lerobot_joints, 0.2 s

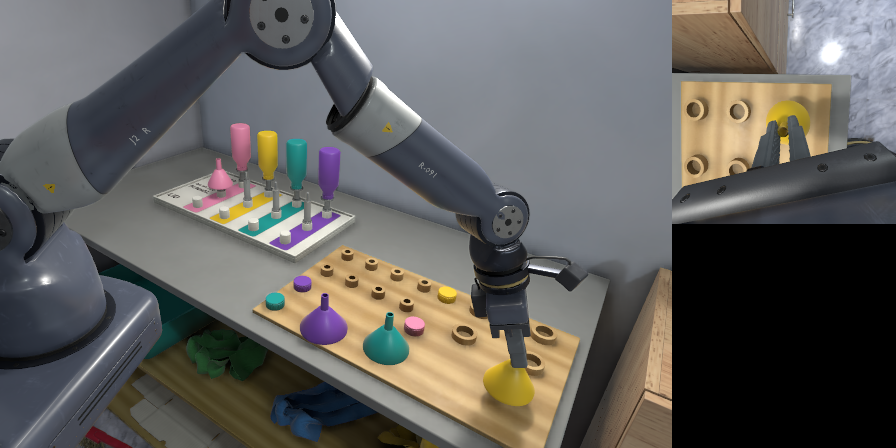R joints 74 61 65 -13 36 -149, 203 -618 864, -4 -35 -94, -99 11 0, 13. Torso joints 535. Base. Camera -334 -432 1326, 87 14 -47, 18 -98 4
{"j1.pos": 74.4, "j2.pos": 61.0, "j3.pos": 64.5, "j4.pos": -12.6, "j5.pos": 36.0, "j6.pos": -148.9, "grip.pos": 12, "t1.pos": 534.9, "forward.pos": 0.0, "left.pos": 0.0, "turn_left.pos": 0.0}

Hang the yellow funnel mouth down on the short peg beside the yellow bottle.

{"j1.pos": 70.8, "j2.pos": 56.3, "j3.pos": 71.2, "j4.pos": -12.8, "j5.pos": 34.0, "j6.pos": -149.1, "grip.pos": 10, "t1.pos": 534.8, "forward.pos": 0.0, "left.pos": 0.0, "turn_left.pos": 0.0}
